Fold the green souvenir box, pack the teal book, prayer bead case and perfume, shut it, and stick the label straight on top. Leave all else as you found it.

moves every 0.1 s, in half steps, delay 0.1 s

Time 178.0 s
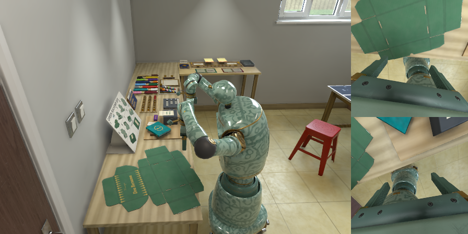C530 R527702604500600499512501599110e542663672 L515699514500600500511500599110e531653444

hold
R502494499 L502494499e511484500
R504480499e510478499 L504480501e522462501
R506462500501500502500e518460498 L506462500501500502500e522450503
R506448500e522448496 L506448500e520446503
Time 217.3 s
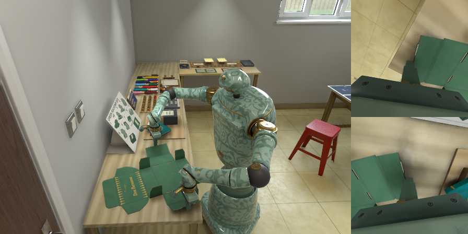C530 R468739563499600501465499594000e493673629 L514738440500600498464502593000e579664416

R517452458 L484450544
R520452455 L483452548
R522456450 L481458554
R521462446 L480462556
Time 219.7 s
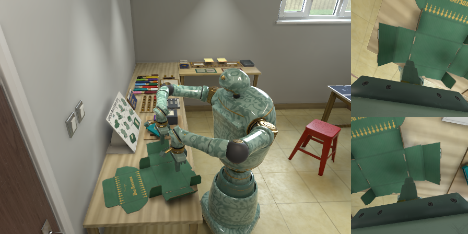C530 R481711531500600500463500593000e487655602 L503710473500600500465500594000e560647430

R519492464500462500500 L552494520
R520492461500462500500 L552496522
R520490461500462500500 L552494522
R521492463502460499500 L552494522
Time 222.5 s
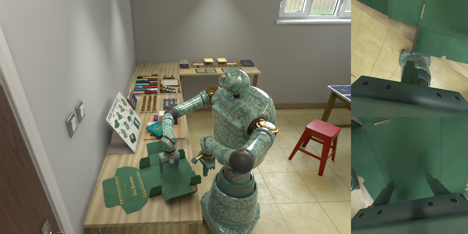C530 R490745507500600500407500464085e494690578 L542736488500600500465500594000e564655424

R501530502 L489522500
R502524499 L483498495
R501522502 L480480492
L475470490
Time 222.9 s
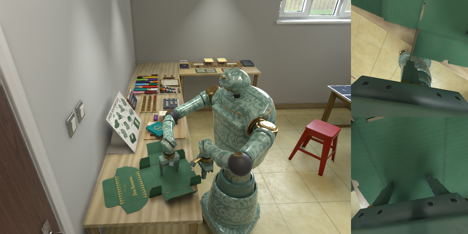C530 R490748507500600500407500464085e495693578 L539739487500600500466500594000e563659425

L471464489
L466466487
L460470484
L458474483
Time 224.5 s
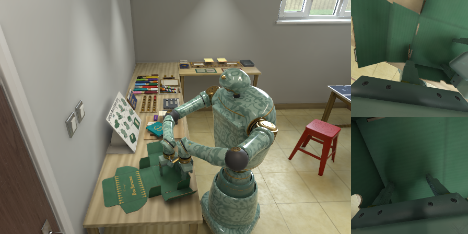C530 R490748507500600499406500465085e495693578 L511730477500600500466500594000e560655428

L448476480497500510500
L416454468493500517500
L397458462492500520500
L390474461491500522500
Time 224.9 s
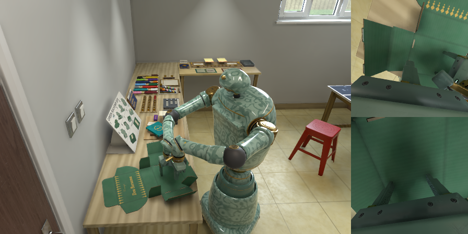C530 R490748507500600500406500465085e495693578 L498724472492600497466500594000e558654430

L387488458491500522500
L385492458493500522500
L388500460495500517500
L393512462495500510500
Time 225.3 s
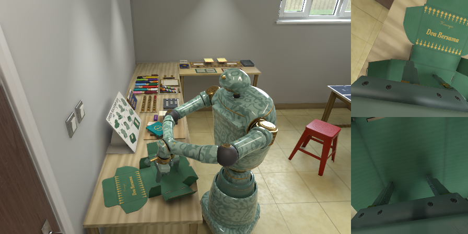C530 R490748507500600500406500465085e495693578 L474720463478597492466500594000e552657436

L422552473498500505500
L454588485
L480588490
L493566498
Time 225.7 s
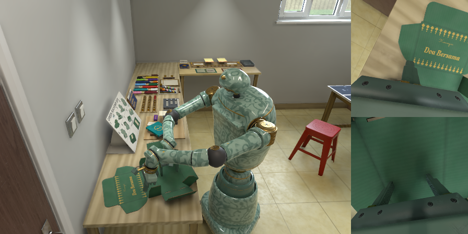C530 R490748507500600500406500465085e495693578 L460732458475596491466500594000e543667446

L510532505
L527504510
L531480510e518470468
L527470511
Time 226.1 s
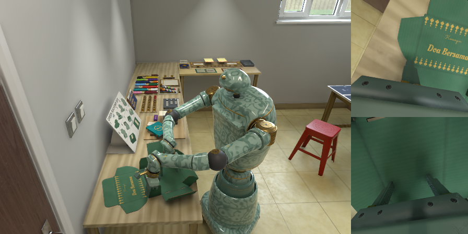C530 R490748507500600499406500465085e495693578 L463737459474596490466500594000e544671445

L527466511
L529466511500500500500
L534472511499500503500
L539478514498500505500
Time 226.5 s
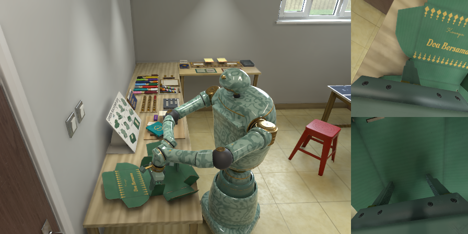C530 R491748507501600499407500463085e495693578 L469729461473596490466500594000e548664440

L544488516498500505500
L545494518499500504500
L547502517501500502500
L547510517
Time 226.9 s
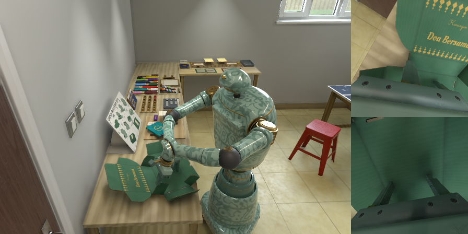C530 R491748507500600499407500462085e495693578 L478725465467593488465500594000e554659433

L544516516
L541522515
L536526511
L529530509
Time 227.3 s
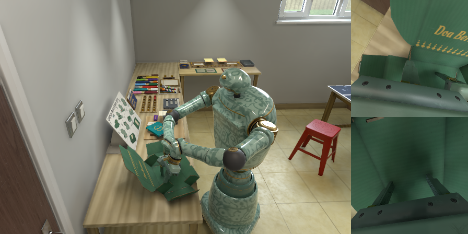C530 R491748507500600499407500462085e495693578 L487725468467593488465500594000e558657430

L519530506
L511532502
L504534499499500498500
L498536494
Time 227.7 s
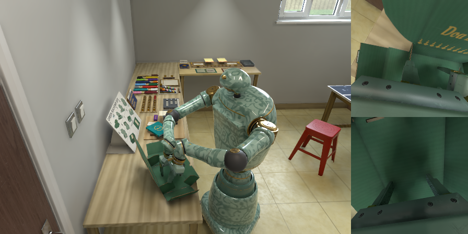C530 R491748507500600499407500463085e495693578 L492728470467594488466500594000e559657429

L493538492
L490538491
L490532491
L490530491
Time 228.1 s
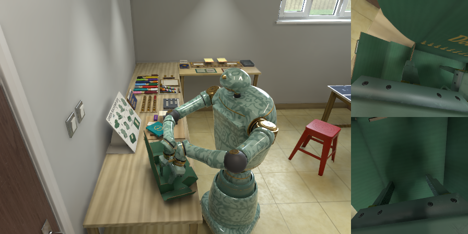C530 R490748507500600499406500466083e495693578 L493730471467594488466500594000e559659429

hold
hold
L494510494
L494496496
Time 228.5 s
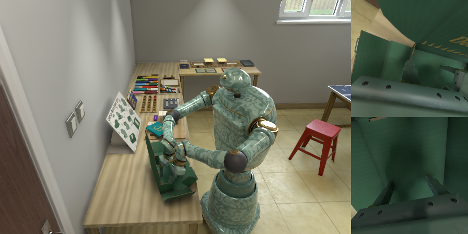C530 R490748507500600499406500466083e495693578 L493731471467594488466500594000e559659428

L488486496499504498500
L483484493500508500500
L478492493500506500500
L481504494
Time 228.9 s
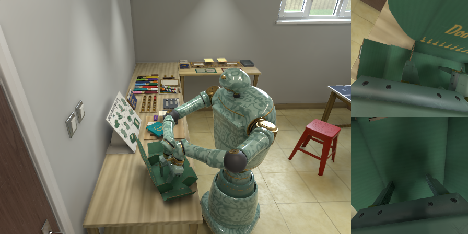C530 R490748507500600499406500466083e495693578 L490728469467594489469500595000e559658428

L488516496
L495530498e495510504
L497536497
L494540496
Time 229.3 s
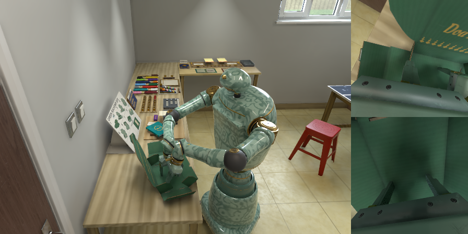C530 R490748507500600499406500466083e495693578 L489727469467594489470500595000e558658429

hold
L492520496500500500500
hold
hold
L497518499
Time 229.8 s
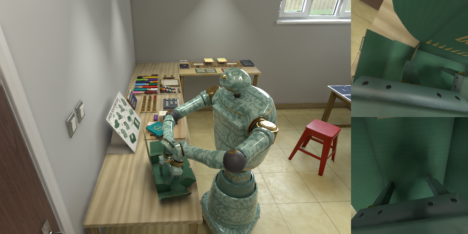C530 R490748507500600499406500466084e495693578 L490730470468594489470500595000e558659429

L503522501
L505524502
L503524501
L500524500
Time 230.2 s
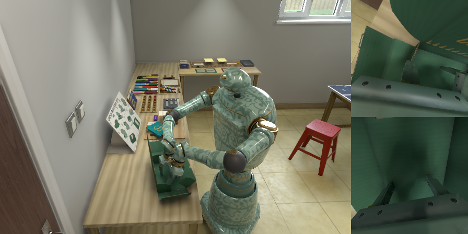C530 R490748507500600499406500466084e495693578 L491731470467594489470500595000e558659429

L497524499
L496524499
hold
hold
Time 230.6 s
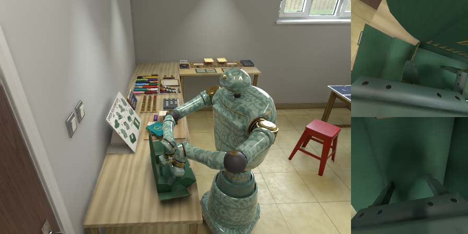C530 R490748507500600499406500466084e495693578 L492732470466594489469500595000e559660429

hold
R505498509502496499500 L497524499
R509472514502500499470 L499524498
R508432516501504502500 L501524497
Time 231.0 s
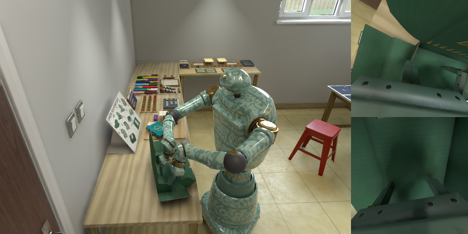C530 R491748508501600500406501466085e495693579 L491732470466593489470500595000e559660429

R511404519501508502500e476440517 L506524498
R513396525502510499500e476430523
R516402533502510499500e479428529
R523432558502510499500
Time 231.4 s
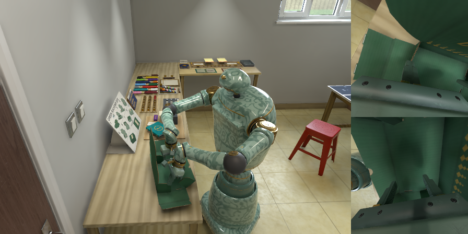C530 R493730512500600500404500471054e490681583 L491732470465593489470500595000e559660428

R530468585501508497500
R535498598501508497500
R535514592
R525532559
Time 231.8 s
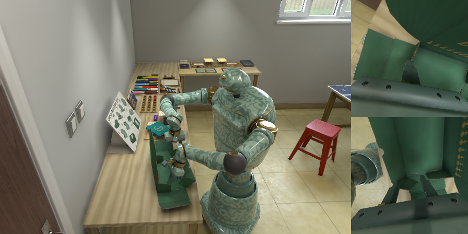C530 R500721528500600499403500477054e487673597 L491732470465593489470500595000e559660428

R513540525
R505528507
hold
R500502500
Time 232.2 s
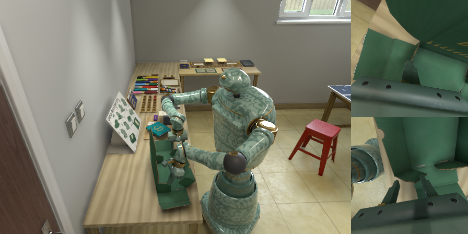C530 R503727536500600500403500478054e488677605 L491732470465593489470500595000e559660428

R499502498
hold
hold
R494506496500502500500 L504528499
R488510496 L503530497
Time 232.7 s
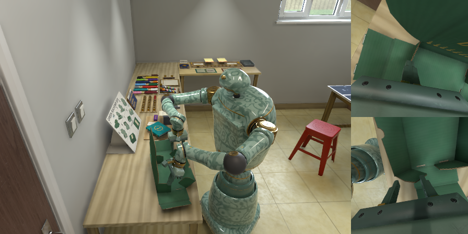C530 R504728536500600500403500478054e488677605 L491732470465593489470500595000e559660428

R481510494499502498500e503516501
R475508494e503514501
R467504491e501508497
R462500490
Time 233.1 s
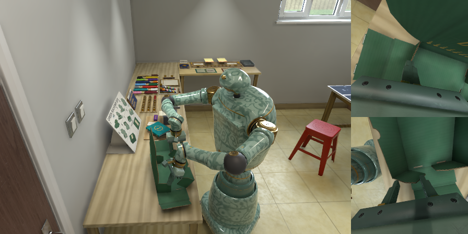C530 R500729535500600500402500479054e488679605 L491732470465593489470500595000e559661428

R458502490
R454506489
R454510491
R459514491
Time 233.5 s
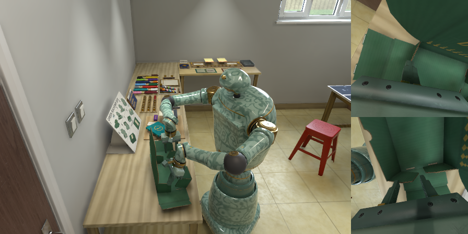C530 R492728533501600500402501479054e488679604 L491732470465593489470500595000e559661428

R464514494
R468514494
R475514494
R481512494
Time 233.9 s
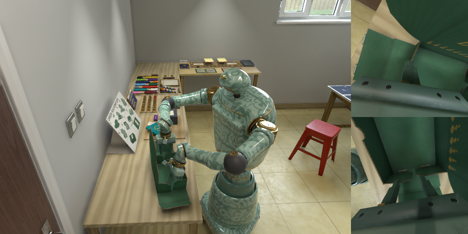C530 R485730532501600500402501479054e488681603 L491732470465593489470500595000e559661428

R486512497
R489516498 L504526499
R492518496 L503508501
R494520496 L499488503
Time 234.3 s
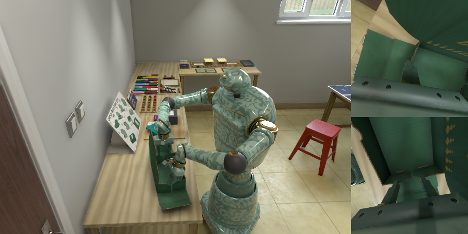C530 R483731532502600500402501479055e488682602 L491732470465593489470500595000e559661428

L497484503
hold
hold
hold
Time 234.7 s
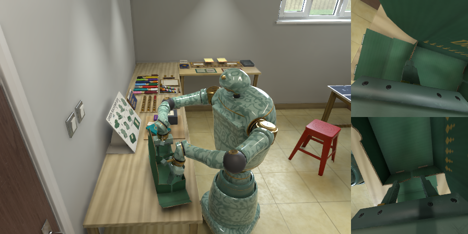C530 R482731531502600500402501479055e488682601 L491730471467594489470500595000e558659429

hold
hold
hold
L497504499
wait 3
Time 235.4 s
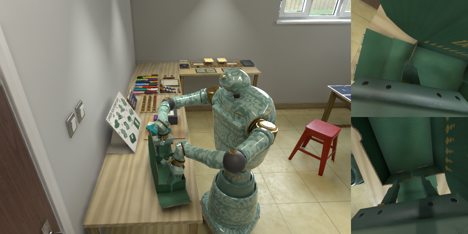C530 R482731531502600500402501479055e488682602 L491731471468594489470500595000e558659429

L502486499
L508468499502500499522
L525446493505502496500
L540432481509504490500
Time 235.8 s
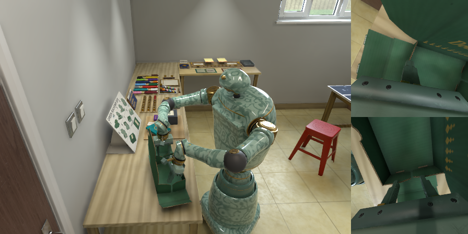C530 R482731531502600500402501479055e488682602 L492727471468594490470500595000e559657428

L540448452513506489500
L531476421514506486500
L522496401514504486500
L516506397514504486500
